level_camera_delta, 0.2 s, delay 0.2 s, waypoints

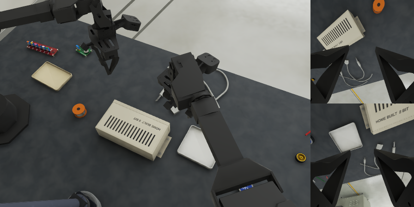R 38 655 400, 3 100 6, -71 -2 71, 46. L -185 628 543, -4 98 -20, -46 16 88, 52. Camera 832, -5 84 54, 100 6 0

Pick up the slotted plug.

R477557583508523499500 L525511533461559473500
